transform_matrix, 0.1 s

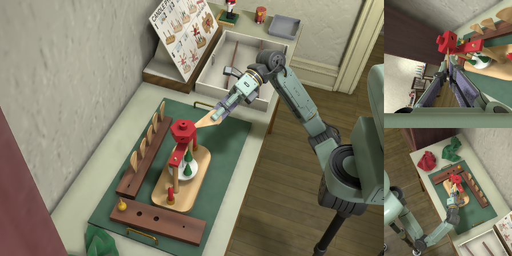R 568 -214 1036, 63 71 -33, 13 -50 -86, 2. Base. Camera 589 618 1910, 4 -66 -75, -100 -9 3
matrix: 0.771 0.125 0.625 0.568 -0.494 -0.503 0.709 -0.214 0.403 -0.855 -0.326 1.036; gripper: 0.002
base: 0.000 0.000 0.000

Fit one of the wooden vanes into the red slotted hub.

matrix: 0.688 0.051 0.724 0.560 -0.604 -0.514 0.609 -0.199 0.403 -0.856 -0.323 1.037; gripper: 0.000
